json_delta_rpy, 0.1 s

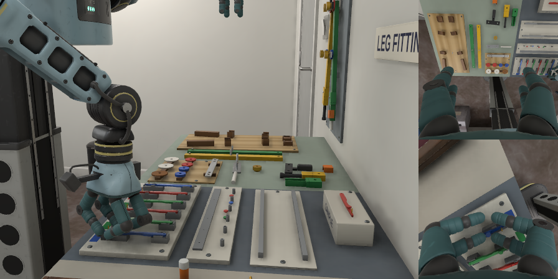R 276 -378 10, -5 -7 -100, -86 50 1, 8, tips 19 -12 109, 19 12 109, -19 12 109, -19 -12 109. L 434 124 409, 0 0 -100, 0 -100 0, 112, tips 19 66 131, 19 -66 131, -19 -66 131, -19 66 131. Base. Camera 515 -957 316, -13 97 -23, 99 13 -1

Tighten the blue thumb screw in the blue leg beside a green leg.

{}
